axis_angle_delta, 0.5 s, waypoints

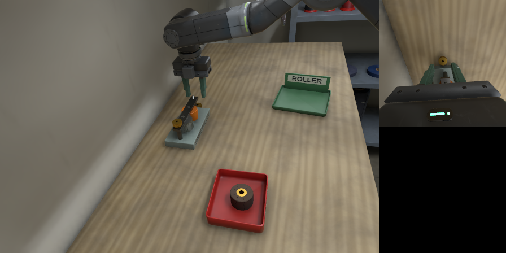R 776 -88 65, 0 0 -100, -100 -4 0, 42. Base. Camera 461 625 526, 36 -71 -61, -93 -35 -14

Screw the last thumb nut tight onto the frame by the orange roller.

position: 0.0 -0.1 -4.8; rotation: -0.08 -0.43 -0.90 0.1
